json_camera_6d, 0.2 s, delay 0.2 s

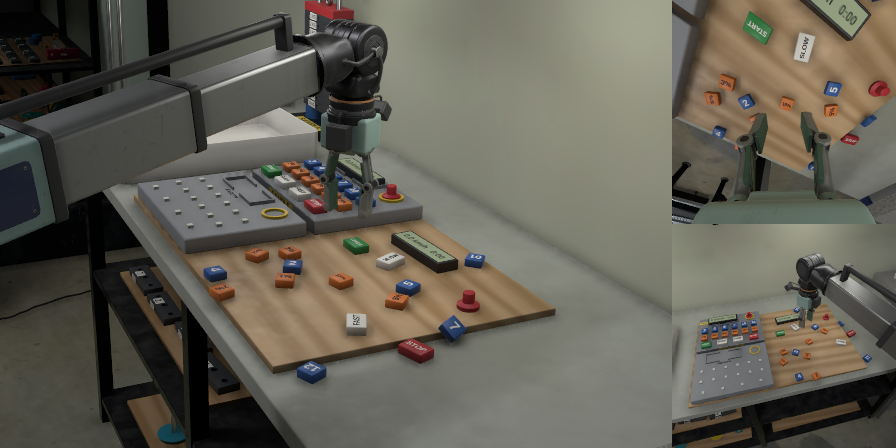R 17 -30 1417, -3 93 36, 89 19 -42, 43. Base. Camera 618, 3 -93 -36
{"arm": {"position": [0.017, -0.030, 1.417], "rotation": [0.462, -0.308, 0.831, 0.886, 0.193, -0.421], "gripper": 0.043}, "base": [0.000, 0.000, 0.000]}

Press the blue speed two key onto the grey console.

{"arm": {"position": [-0.031, 0.006, 1.448], "rotation": [0.271, -0.341, 0.900, 0.962, 0.126, -0.241], "gripper": 0.043}, "base": [0.000, 0.000, 0.000]}
